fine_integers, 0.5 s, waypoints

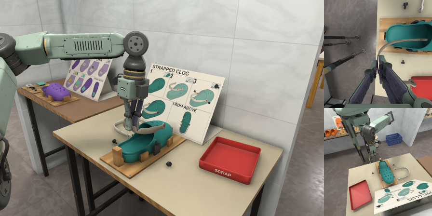R 606 -134 195, -13 7 -99, 92 -36 -15, 4. Base. Camera 29 -409 527, 88 26 -40, 29 -96 1
60554,-13395,19481,-24904,-16921,1063,423,0,0,0

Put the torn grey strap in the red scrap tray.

64015,-31255,17958,-24858,-18214,409,0,0,0,0
